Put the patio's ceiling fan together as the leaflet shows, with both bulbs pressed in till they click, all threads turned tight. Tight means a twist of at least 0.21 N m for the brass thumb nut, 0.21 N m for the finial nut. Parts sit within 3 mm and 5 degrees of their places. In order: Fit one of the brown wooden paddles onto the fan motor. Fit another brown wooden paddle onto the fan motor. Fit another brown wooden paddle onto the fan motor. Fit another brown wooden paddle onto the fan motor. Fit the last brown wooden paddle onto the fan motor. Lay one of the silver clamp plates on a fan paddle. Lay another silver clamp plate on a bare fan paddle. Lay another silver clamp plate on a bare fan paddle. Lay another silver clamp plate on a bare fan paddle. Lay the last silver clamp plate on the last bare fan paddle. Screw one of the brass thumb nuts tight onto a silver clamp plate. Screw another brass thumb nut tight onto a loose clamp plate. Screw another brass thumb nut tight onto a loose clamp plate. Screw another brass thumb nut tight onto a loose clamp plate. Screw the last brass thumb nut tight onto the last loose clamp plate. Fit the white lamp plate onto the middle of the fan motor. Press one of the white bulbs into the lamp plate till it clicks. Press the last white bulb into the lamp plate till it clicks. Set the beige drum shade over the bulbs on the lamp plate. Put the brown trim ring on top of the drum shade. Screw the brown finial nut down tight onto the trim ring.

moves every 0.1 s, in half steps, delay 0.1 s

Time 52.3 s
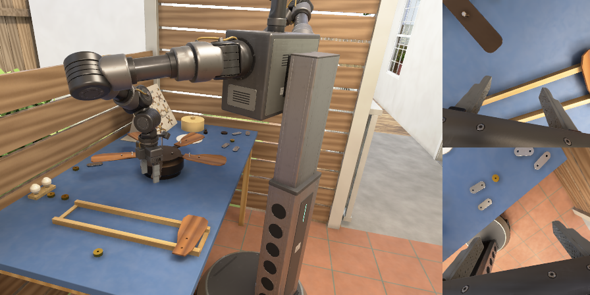C524 R558599663500600500565500576110e599483655 L442641487500600500565500424076e415544439

R495500498 B500500557
B500500567
B500500574
R499502498 B500500578
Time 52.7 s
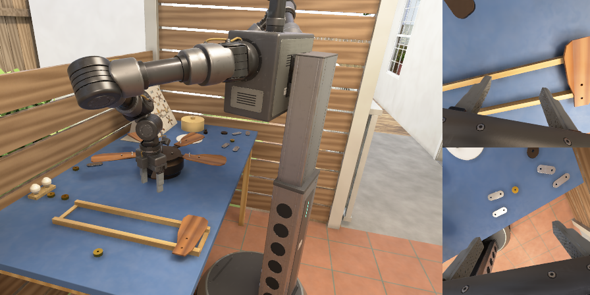C524 R535599661500600500553500585110e577483660 L448641469500600500576500435076e429544418

L502502499 B500500580
B500500579
R500502500 B500500576
B500500569
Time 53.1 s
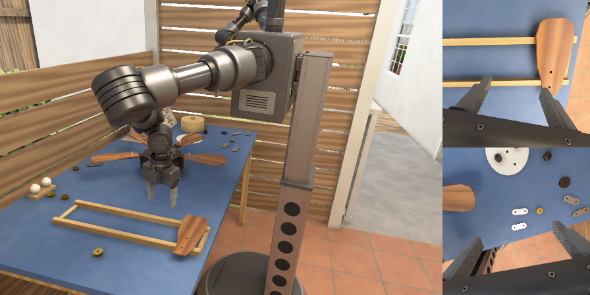C524 R503599652500600500533500595110e543483660 L461641445500600500589500454076e454544391

B500500560
R503502501 B500500549
L499500503 B500500537
R503502503 B500500524
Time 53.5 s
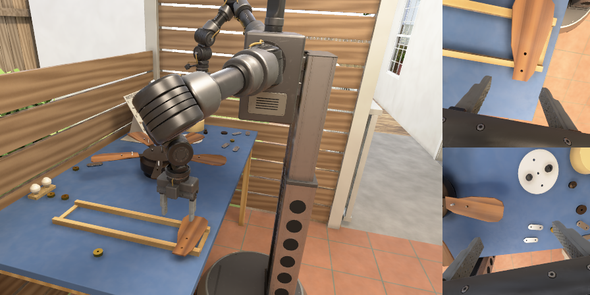C524 R479599640500600500515500599110e517483656 L475642429500600500595500470076e478544375

hold
R503504503 L499502503
hold
hold
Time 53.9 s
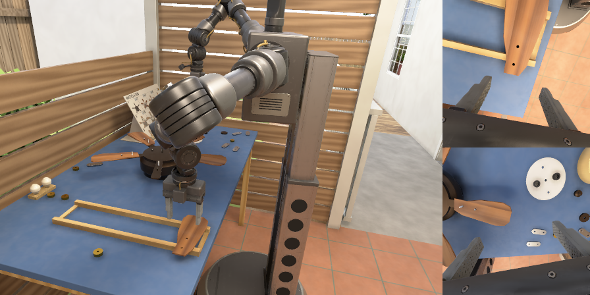C524 R474599637500600500511500599110e512483654 L478641426500600500597500474076e483544372

hold
hold
L500520500
L500538500
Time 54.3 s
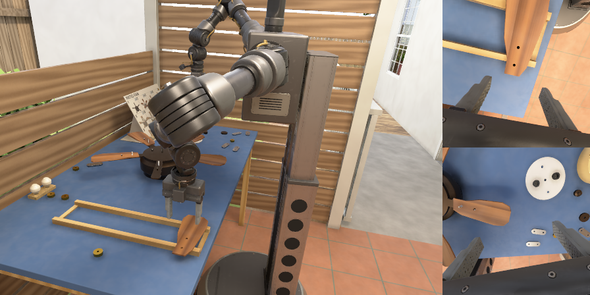C524 R474599637500600500511500599110e512483654 L478641426500600500597500474076e483544372

L500562500
L498574501
L498578501
L498572501
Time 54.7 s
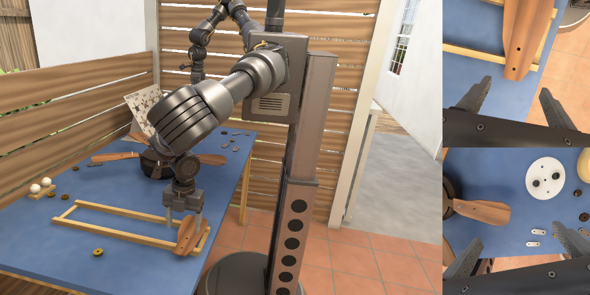C524 R474599637500600500511500599110e512483654 L478651426500600500597500474076e482549373

L500560500
L500544500
L500524500
hold
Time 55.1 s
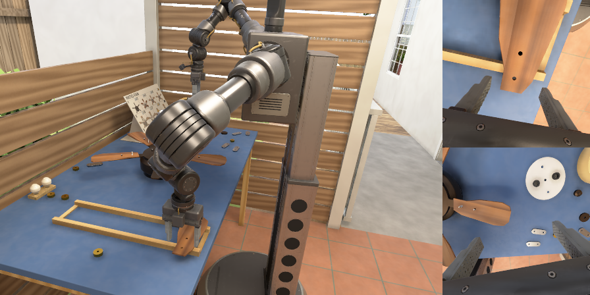C524 R474599637500600500511500599110e512483654 L478663426500600500597500474076e481556376

hold
L502502499
hold
L503508501
L504520501
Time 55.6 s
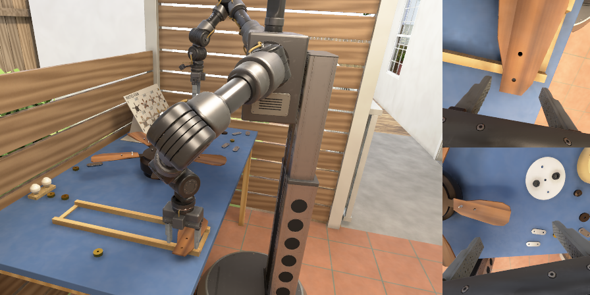C524 R474599637500600500511500599110e512483654 L478664426500600500597500474076e482557376

L504530501e492512509
L503532501
L501524502500500500466
hold
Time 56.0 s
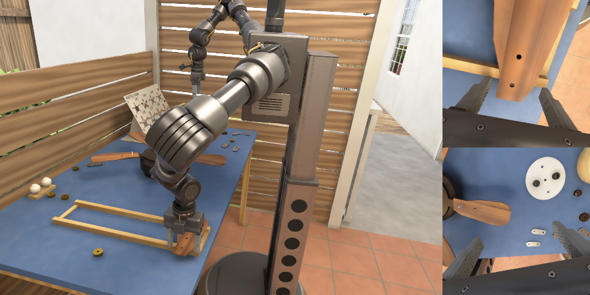C524 R474599637500600500511500599110e512483654 L479669427500600500597500474076e480559377

L500504500
hold
hold
hold
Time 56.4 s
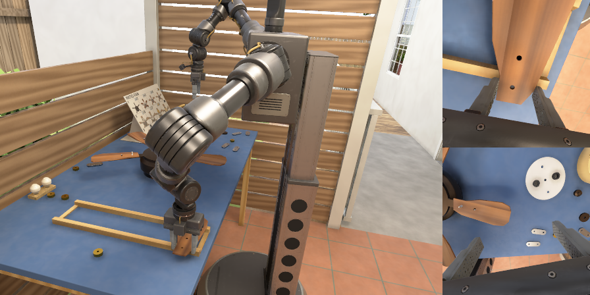C524 R474599637500600500511500599110e512483654 L479670427500600500597500474053e480560378

L500490500
L500468500
L494446515500512500500
L487434536500530500500
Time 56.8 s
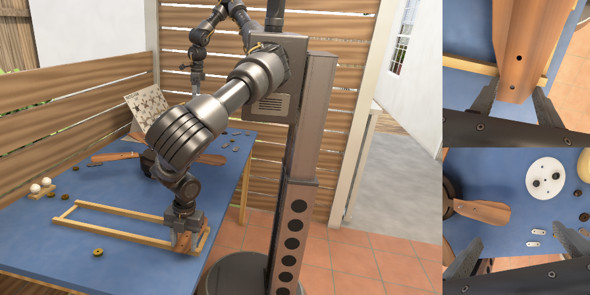C524 R474599637500600500511500599110e512483654 L478664427500600500596500473053e481557376

L477436561500552500500
L469450581500570500500
L462458593500582500500e405488586
L462464598500586500500e402484601
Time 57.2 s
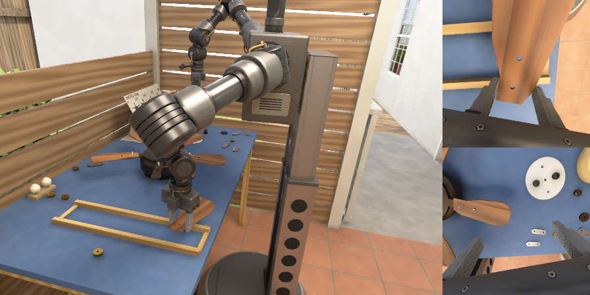C524 R474599637500600500511500599110e512483654 L474654439500600500581500441053e472554382

L462462600500586500500
L464464599500586500500
L464464599500586500500
L464468597500584500500
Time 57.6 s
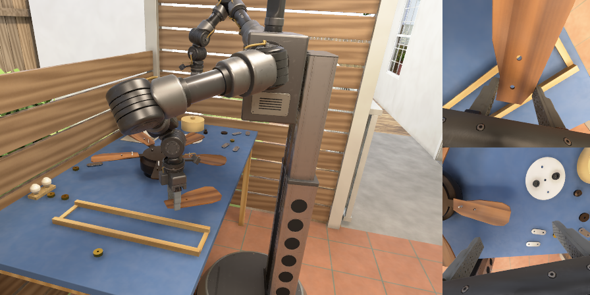C524 R474599637500600500511500599110e512483654 L466646460500600500529500404053e451550407

L462472600502584499500
L462476600502584499500e457472603
L460484600500584500500
L461490602501584502500
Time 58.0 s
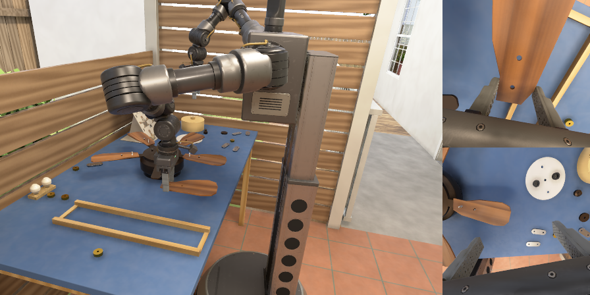C524 R474599637500600500511500599110e512483654 L459641476500600500480500402053e444547421

L462496604503584501500
L461498602502586499500
L459500603500586500500
L460502605500586500500e493482608
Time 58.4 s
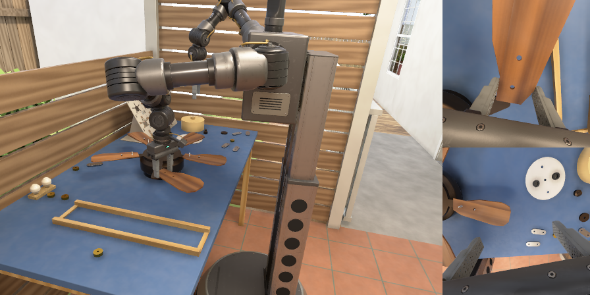C524 R474599637500600500511500599110e512483654 L452640496500600500431500428053e439545441

L461502602501584502500
L464500597503580501500
L469500583503568501500
L477502561500552500500
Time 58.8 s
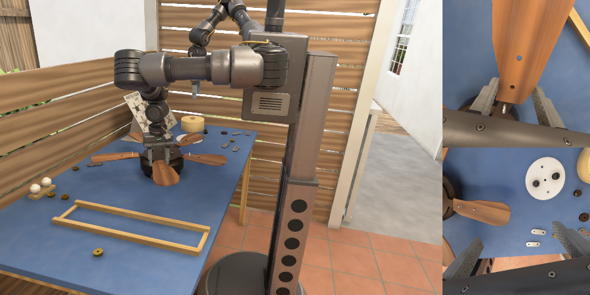C524 R474599637500600500511500599110e512483654 L444640517500600501402500479053e439541464

L485502537500534500500
L493500517
hold
hold
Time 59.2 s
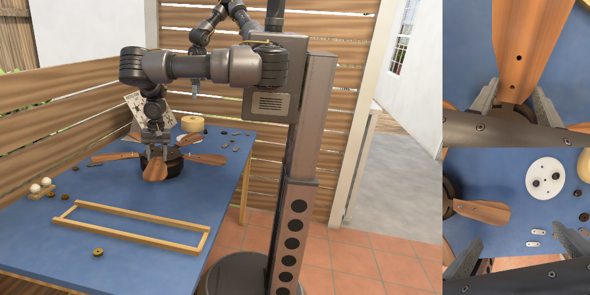C524 R474599637500600500511500599110e512483654 L442640522500600501400500494053e439540469

hold
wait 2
L501502497
hold
hold
